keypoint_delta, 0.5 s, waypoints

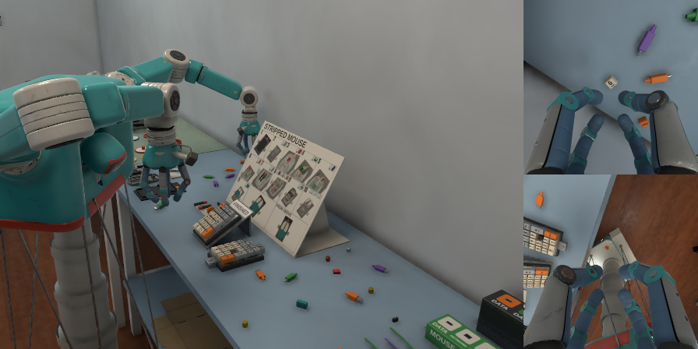R -204 440 980, 1 100 -1, -99 1 -12, 29, tips 0 -21 123, 22 0 123, 0 21 123, -21 0 123. L -41 613 1789, 1 100 0, -91 1 -40, 29, tips 0 21 123, 21 0 123, 0 -21 123, -21 0 123. Base. Camera 702, 0 37 93, 100 -1 0

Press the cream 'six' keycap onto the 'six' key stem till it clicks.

R500500500t500500500i500500500m500501500r500500500 L500569500500500500500500500t500500500i501500500m500500500r500500500 B500500500
